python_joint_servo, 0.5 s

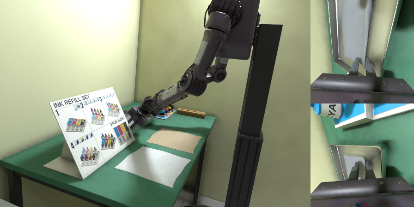R joints 7 16 -39 68 10 -34 -55, 536 -147 27, 62 0 -79, -79 0 -62, 18. L joints 13 8 -50 62 18 -37 128, 535 64 26, 62 0 -79, -79 0 -62, 18. Torso joints 945. Base. Camera -45 1200 499, 34 -91 -25, -93 -37 9
right.servo_j([0.119, 0.272, -0.673, 1.193, 0.174, -0.591, -0.967])
right.gripper.move(0.018)
left.servo_j([0.221, 0.146, -0.875, 1.075, 0.314, -0.649, 2.238])
left.gripper.move(0.018)
torso.move(0.945)
base.move(0.000, 0.000, 0.000)

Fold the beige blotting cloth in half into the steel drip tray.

right.servo_j([0.084, 0.299, -0.673, 1.273, 0.185, -0.629, -0.970])
left.servo_j([0.202, 0.185, -0.900, 1.159, 0.329, -0.695, 2.247])
